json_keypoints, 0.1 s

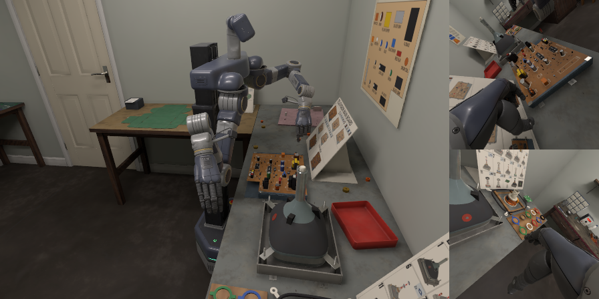R 131 -601 923, 0 0 -100, 50 -86 0, 96, tips 15 -12 123, 21 106 124, 4 106 125, -13 107 122, -28 104 102. L 343 57 850, 0 -1 -100, -4 100 -1, 27, tips 15 -18 124, 15 -76 125, 7 -43 74, -10 -40 66, -21 -39 59. Base. Camera 402 -1232 1443, -30 84 -46, 95 31 -6
{"right": {"points": [130.5, -601.7, 1042.6, 101.7, -551.2, 922.7, 159.9, -651.5, 922.6], "thumb": [15.0, -12.0, 123.1], "index": [21.1, 105.6, 124.2], "middle": [4.0, 106.3, 125.3], "ring": [-12.5, 106.7, 121.6], "little": [-28.1, 104.4, 102.2]}, "left": {"points": [343.1, 58.5, 969.8, 341.9, 80.8, 849.6, 343.5, 34.0, 850.0], "thumb": [14.9, -17.6, 123.9], "index": [15.4, -75.6, 125.1], "middle": [6.6, -43.1, 73.8], "ring": [-9.8, -40.3, 66.1], "little": [-21.4, -38.8, 59.1]}, "base": [0.0, 0.0, 0.000]}

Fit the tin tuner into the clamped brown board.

{"right": {"points": [130.6, -601.4, 1042.1, 101.7, -551.2, 922.1, 159.9, -651.5, 922.2]}, "left": {"points": [342.9, 91.9, 970.7, 335.3, 113.4, 850.6, 349.7, 69.2, 850.8], "thumb": [14.9, -17.4, 124.0], "index": [15.4, -75.5, 125.1], "middle": [6.6, -43.2, 73.6], "ring": [-9.8, -40.2, 65.4], "little": [-21.3, -38.8, 58.9]}, "base": [-0.2, -0.3, 0.000]}
